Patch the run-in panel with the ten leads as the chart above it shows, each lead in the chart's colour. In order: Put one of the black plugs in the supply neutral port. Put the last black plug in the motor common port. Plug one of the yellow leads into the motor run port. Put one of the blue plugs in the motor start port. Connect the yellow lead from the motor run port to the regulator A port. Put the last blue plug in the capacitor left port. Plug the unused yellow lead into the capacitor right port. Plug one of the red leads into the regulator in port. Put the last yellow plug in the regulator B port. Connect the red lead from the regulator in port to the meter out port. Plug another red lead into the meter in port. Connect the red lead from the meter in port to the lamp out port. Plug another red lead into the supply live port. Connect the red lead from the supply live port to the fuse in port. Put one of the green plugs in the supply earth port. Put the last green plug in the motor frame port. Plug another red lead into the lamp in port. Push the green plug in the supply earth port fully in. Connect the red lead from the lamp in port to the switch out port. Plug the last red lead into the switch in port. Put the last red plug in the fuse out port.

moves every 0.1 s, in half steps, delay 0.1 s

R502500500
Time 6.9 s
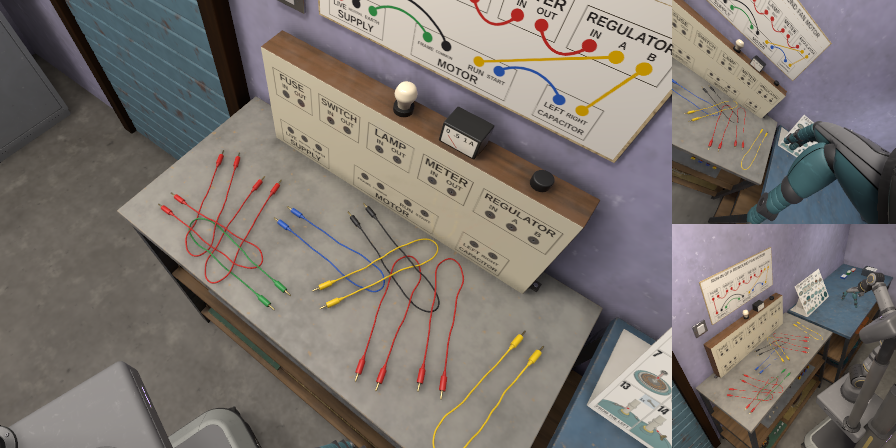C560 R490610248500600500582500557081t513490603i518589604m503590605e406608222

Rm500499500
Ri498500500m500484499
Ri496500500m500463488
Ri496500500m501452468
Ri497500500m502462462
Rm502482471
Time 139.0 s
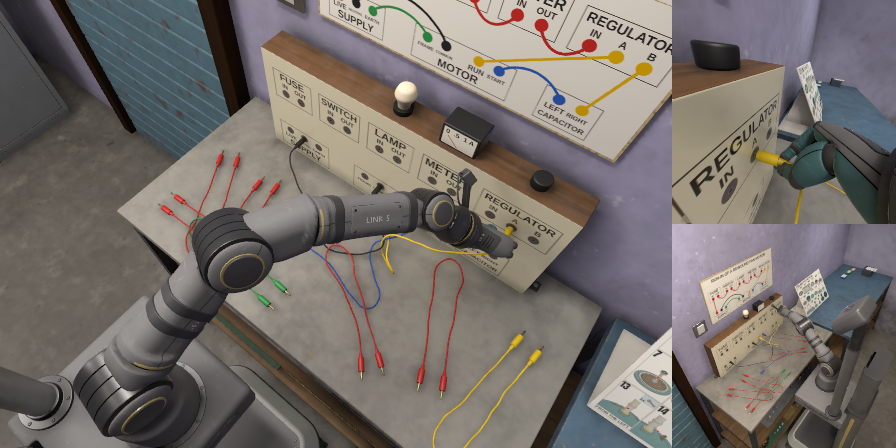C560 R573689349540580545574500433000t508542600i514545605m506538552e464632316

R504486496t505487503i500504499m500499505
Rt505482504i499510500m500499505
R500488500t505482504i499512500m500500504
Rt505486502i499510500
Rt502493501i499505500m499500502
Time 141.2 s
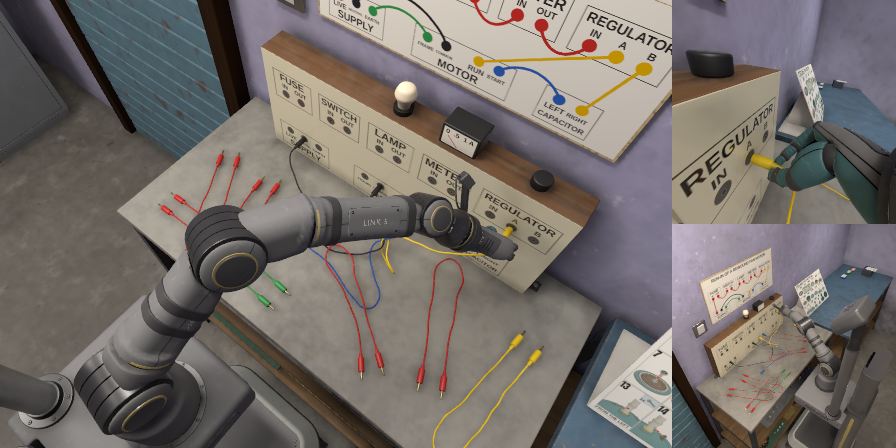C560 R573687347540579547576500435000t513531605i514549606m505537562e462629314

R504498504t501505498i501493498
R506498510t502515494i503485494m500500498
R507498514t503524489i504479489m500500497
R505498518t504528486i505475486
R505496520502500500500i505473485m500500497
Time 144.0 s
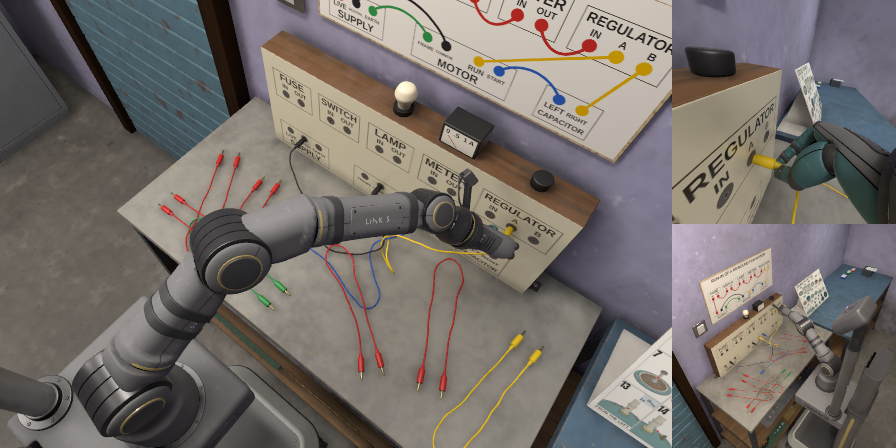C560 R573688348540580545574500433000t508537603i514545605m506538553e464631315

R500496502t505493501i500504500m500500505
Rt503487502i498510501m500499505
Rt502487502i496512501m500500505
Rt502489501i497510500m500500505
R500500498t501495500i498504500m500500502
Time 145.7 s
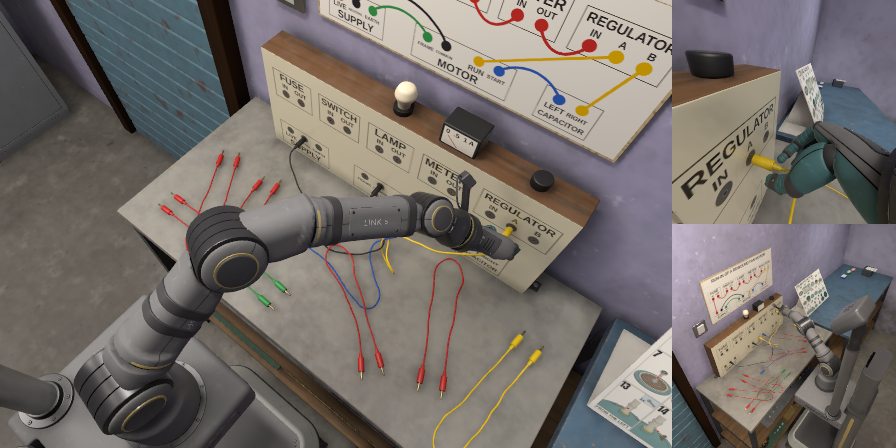C560 R573687348540579547576500435009t513524605i513555605m506536562e463629315

Rt500505500i501495500
Rt500505500i501495500
Rt500505500i501495500
Rt500501500i500495500
Rt501507498i501494498
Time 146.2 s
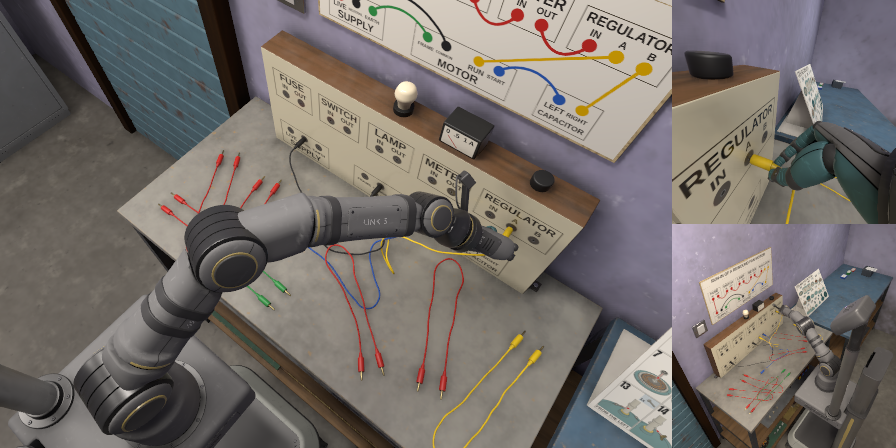C560 R572687347540579546576500435000t512531605i514548606m506536562e462629315

R504498504t502517493i503484493m500500498
R506498510t504527486i505476486m500500497
R509498514t504530485i505472484
R507498518m500500497
R505498520i505473485m500500497
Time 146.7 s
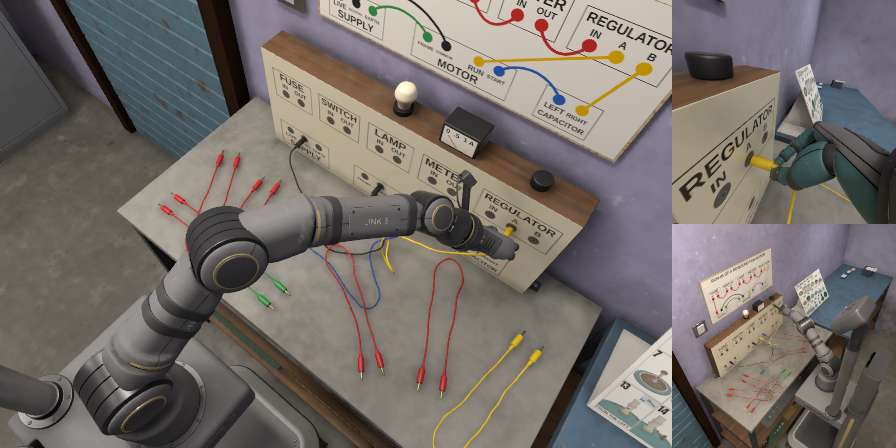C560 R573687347540579546575500434000t511533604i514546605m506536560e463630315

R503498522
R505498520m500500497
R507498518
hold
Rm500500498
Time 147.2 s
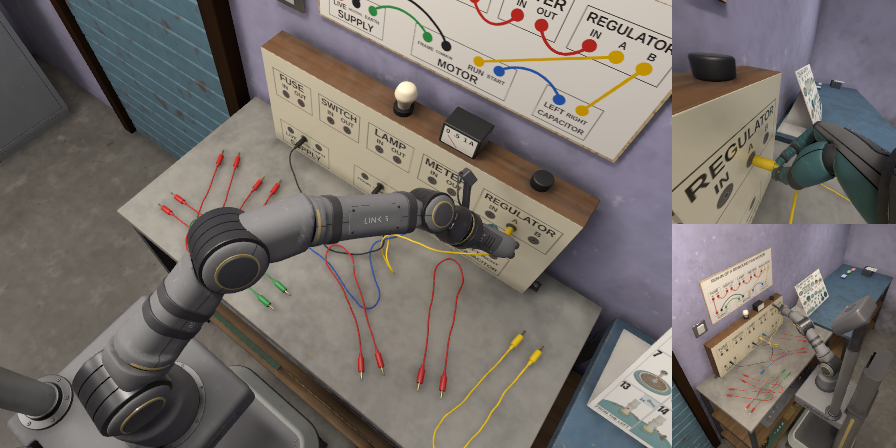C560 R573687348540580545575500434000t509534604i513547606m506537556e463630315

R505500518
hold
Rm500501498
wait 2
R507502520t508531483i507469481
R507504522i507468481
R509506524
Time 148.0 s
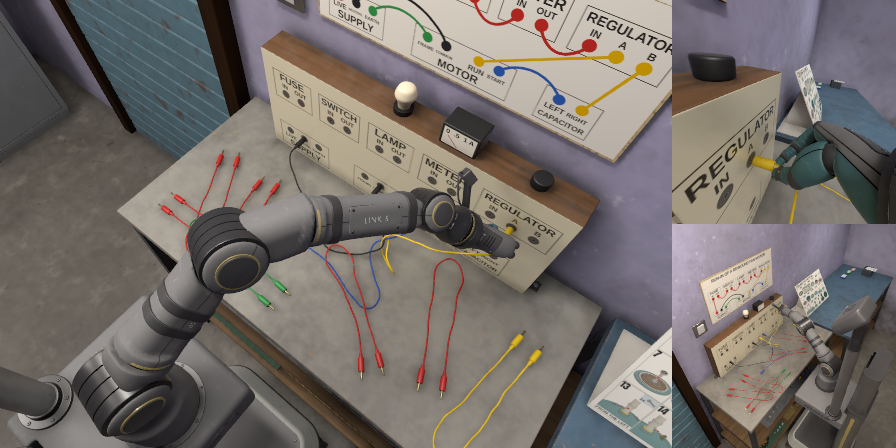C560 R573687348540580545575500434000t509535604i513547606m506538553e463630315

R509504524t508531482
hold
R505502524
hold
R505500518
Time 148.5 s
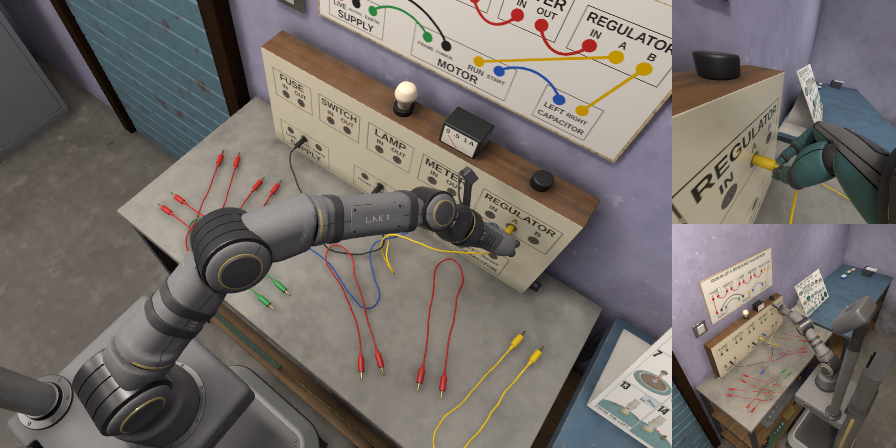C560 R574687349540580545575500434000t509535604i513547606m506538553e464631316

R505502518
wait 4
R502500506t507527485i506470483m500500501
R500498496t505512495i503485493m500498503
R500498494t503492500i500504499m500500505
R498492494t502485501i499511500m500499505
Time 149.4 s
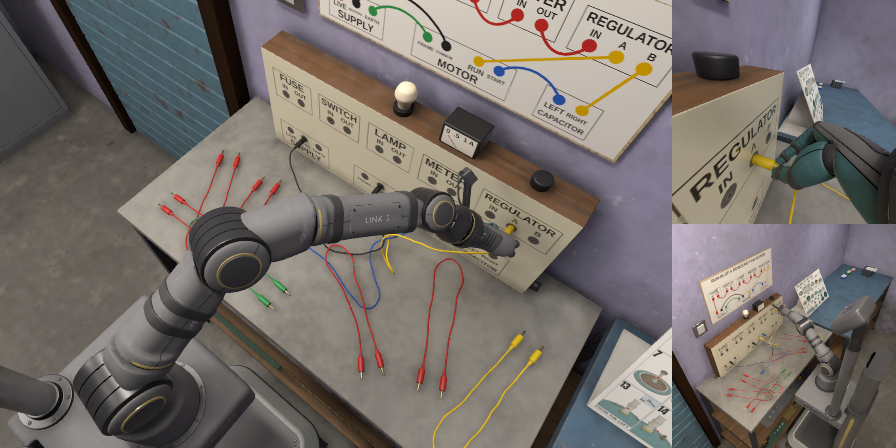C560 R573687349540579546575500434000t511534604i514547606m506537554e463631315

R490474490t502485500i499513500m500500504
R473454485500496500500i499511500e475456473
R435442487502482500500t501496500i500504500m499500502
R398444495502468500500m499500503
R368472512502454500500t500501500i500499500
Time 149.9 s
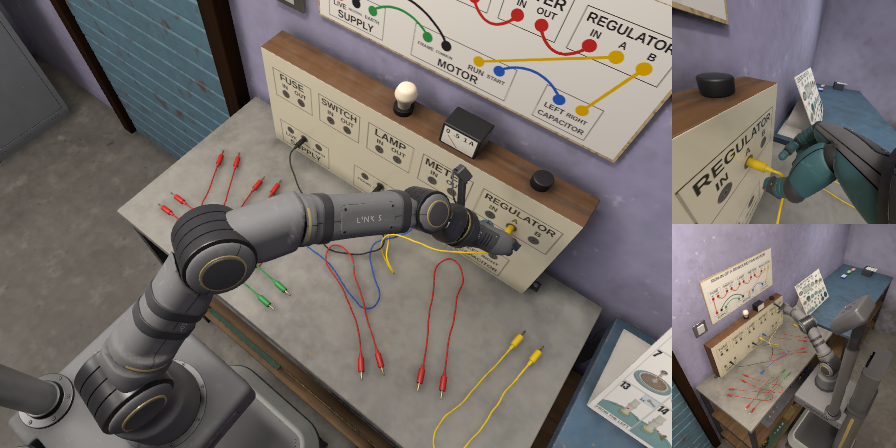C560 R568680347538579548579500438016t513519604i513560605m505536560e460624312

R355506533502446500500m500500502
R352538547502440502500i500499500
R352554555502436502500
R354560555504434502500
R355560557504434502500
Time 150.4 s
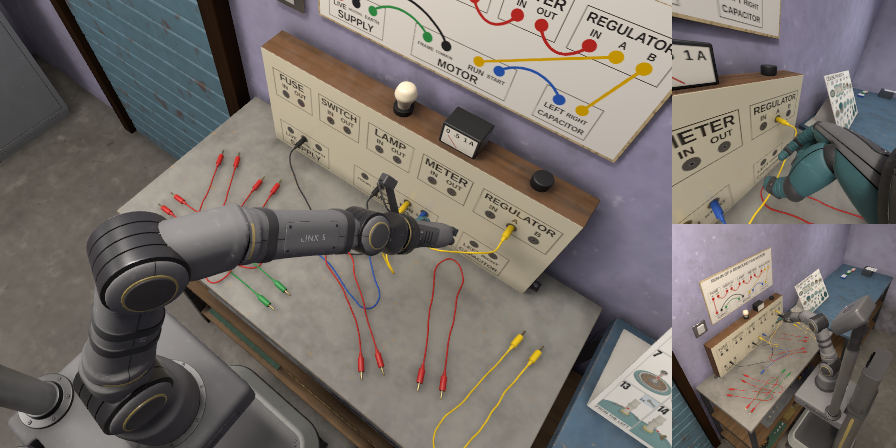C560 R539683354517578560596501472015t513520604i513559605m505536562e445610301

R355560559504432502500
R353560561504430502500
R353562561504430502500e509500488
R353562561504430502500e512506503
R353564561504432502500
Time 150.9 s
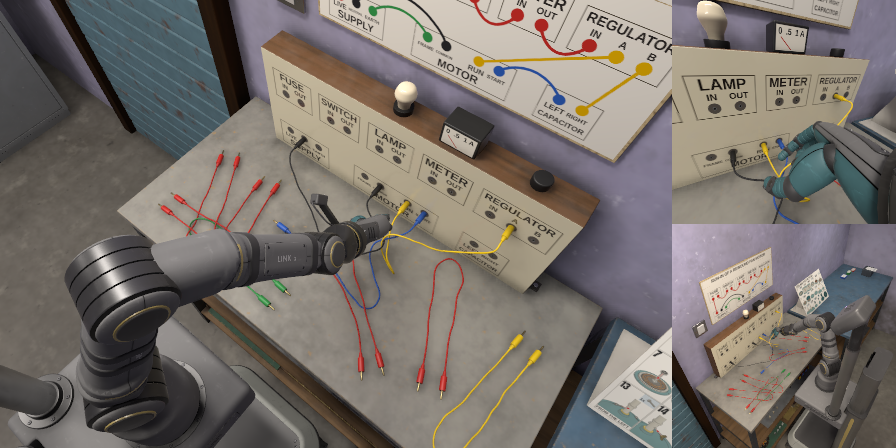C560 R509695365488577563598501517015t513520604i513559605m505536562e444608292

R355564561502432502500
R359570559502434502500
R365576556502438502500
R382592552504442502500
R402606545504448502500
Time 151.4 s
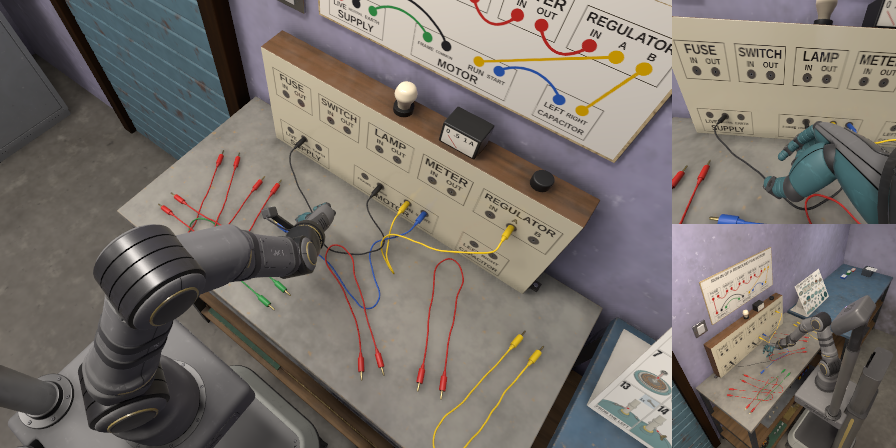C560 R480708376461575553581501559015t513520604i513559605m505536562e449611297

R431608531502460502500
R455600520502472500500
R475580511
R486564507
R494546504500498500500
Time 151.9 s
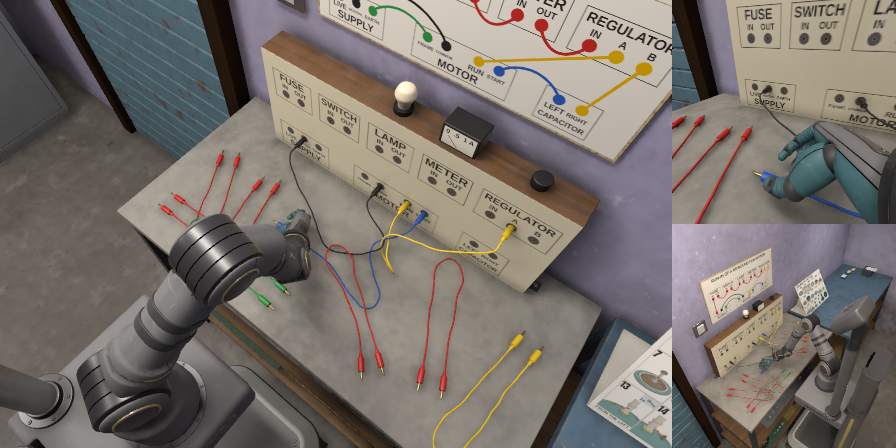C560 R467728382449574543565500576015t513520604i513559605m505536562e462624308

R498532502
hold
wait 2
Rt499503499i500496499
Rt499508498i500491498m500500498
Rt500513497i501486496m500500497
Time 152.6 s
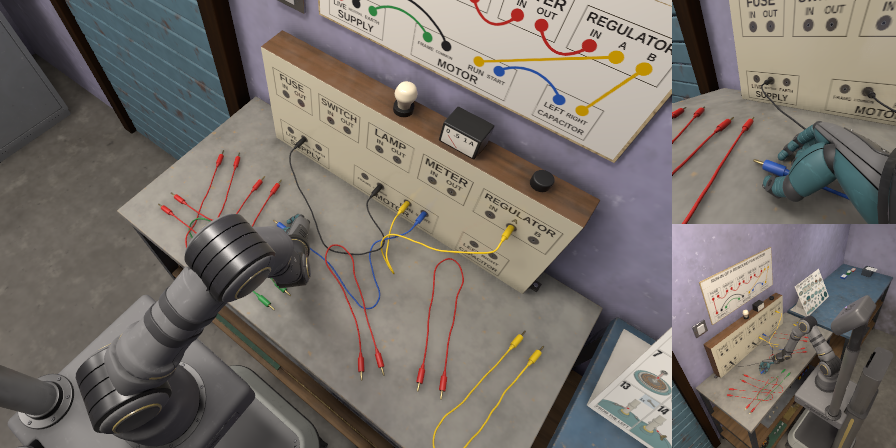C560 R467733382449574543564499577015t514520604i513559605m505536562e464628311

Rt500512497
R500502500t500509498i501491498m500500497
Rt499507499i501494499m500500497
hold
R500502500t499508498i501493498m500500497
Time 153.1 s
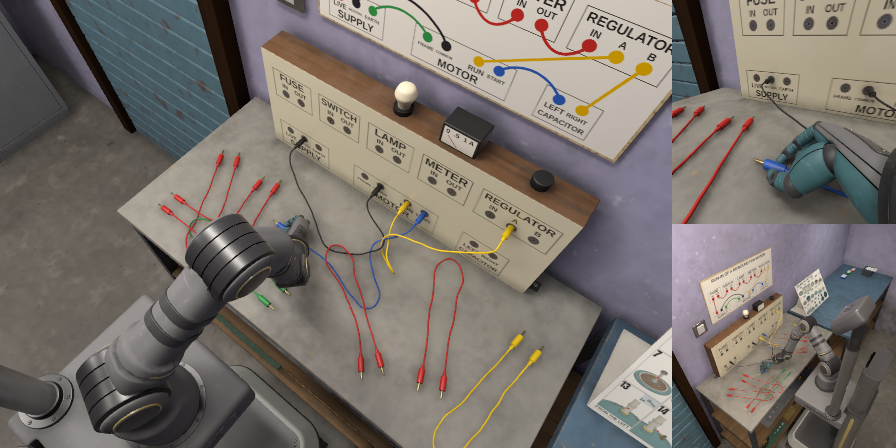C560 R466733382449574543564499577002t515528603i514549603m505536558e464629311

Rt499508498i501492498
Rt499509497m500500498
hold
R502494500i501491497m500501498
R504476498
R517446487498508500500
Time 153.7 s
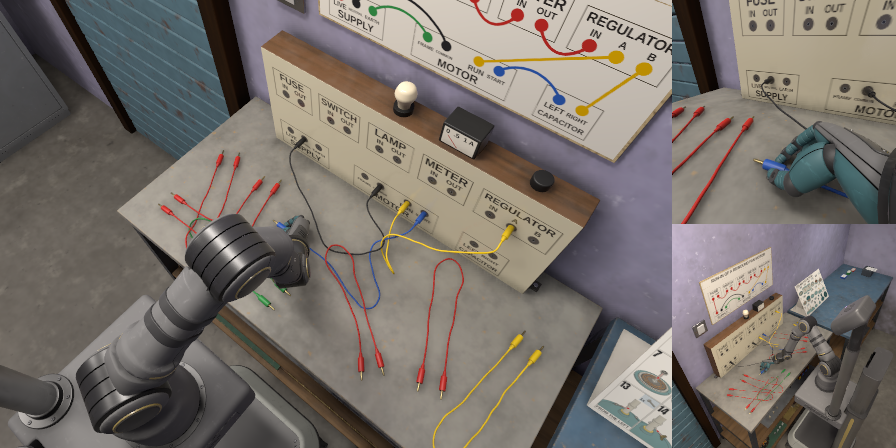C560 R467733382449574543564500577001t514529603i514549604m505537554e464628311

R535414472500518498500t500505499i500494498m500501499
R558402451500532494500t500502500i500498499
R579414434500542492500m500500501
R598440421500548490500t500504499i500497499
R610466415500552490500t501505499i500495499
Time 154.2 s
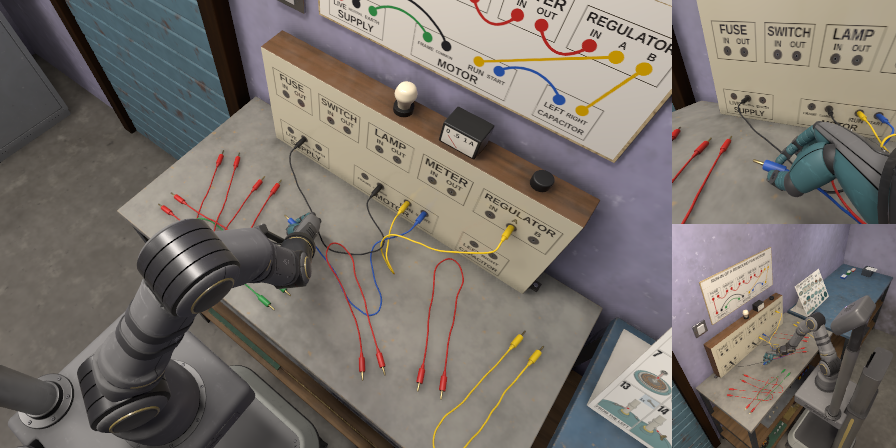C560 R476717375460576551577498564003t513528604i514550604m505538553e456617302

R614484413500554490500t501504499i500496499
R616494410498558490500t501503499i501497499
R616496410498558490500t501504499i501496499
R618498410497560488500t500506498i501494498
R618498410497562488500t500507498i501493498m500500499
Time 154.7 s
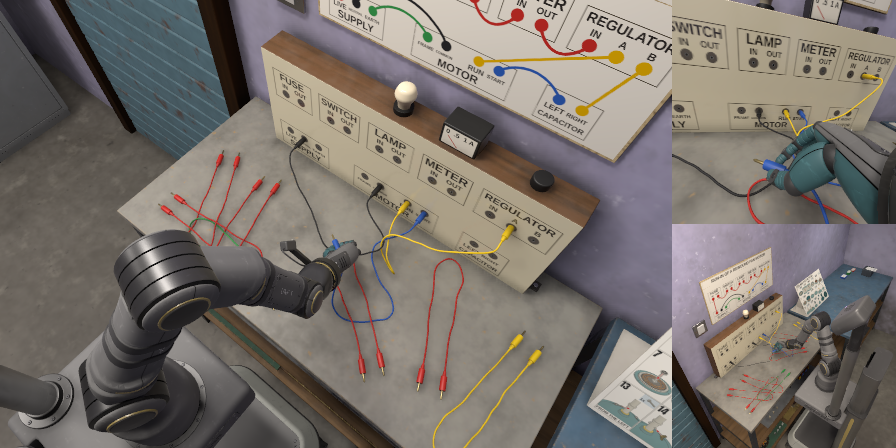C560 R500714357486578561595492531003t514528604i514550604m505537554e453613297

R616500410497562486500t500508497i501492497
R616500410497562488500t500509497i501491497
R616500412497562488500t500510497i501490497
R620500422499560488500
R625502440497560488500t501510497
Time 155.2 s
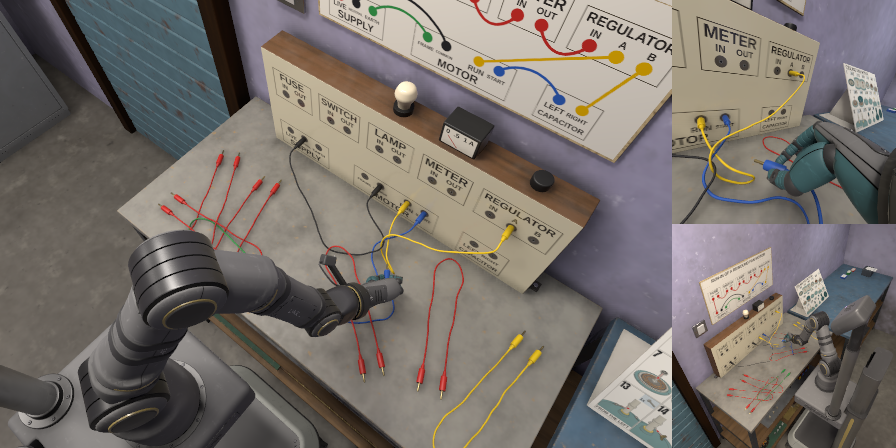C560 R525714340519579559598485489002t514529603i513549604m505537553e455614298

R631504474497558488500t501511497i502489496
R631506516497556488500e524564591
R623508558497554488500
R611510593497550488500
R587508606500542490500
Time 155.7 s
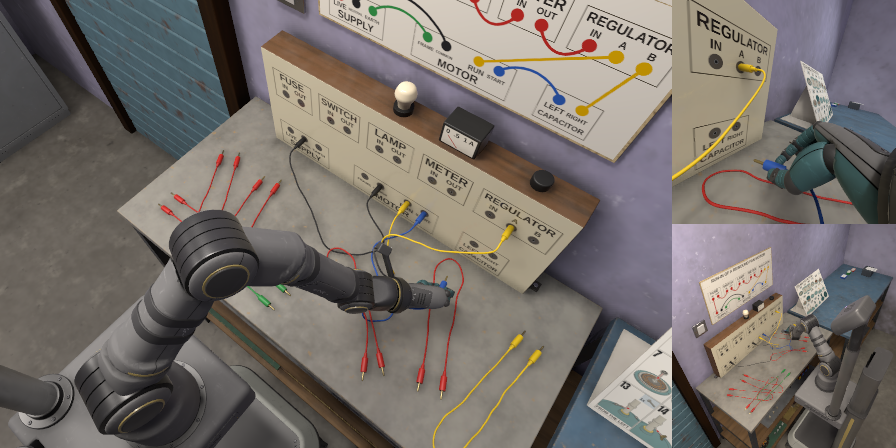C560 R551715337546577545585477453001t514530604i513549605m505537553e460624310

R563508599500528494500
R538506574
R520504543500506498500
R507502520
Rt499507498i501492498m500501500
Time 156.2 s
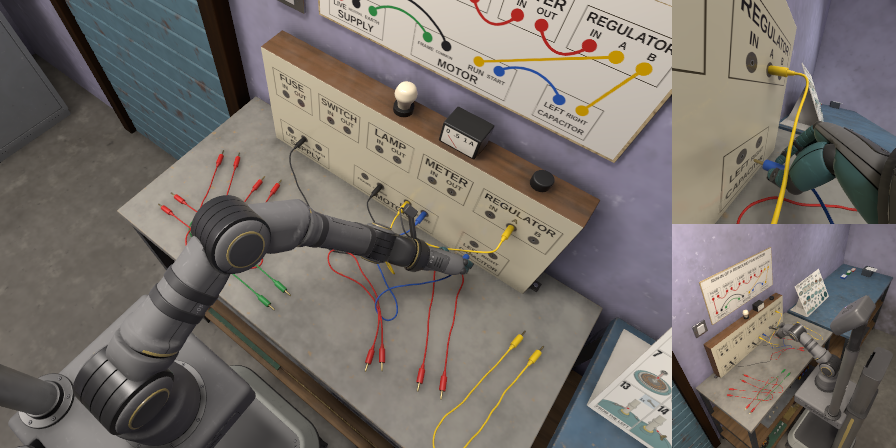C560 R562716352555575536575474440001t514530604i513549605m505537553e461639325

Rt499504499i500496499
Rm500500501
Ri501495499
R502500500t500506498i501494498
R504500506500502500500
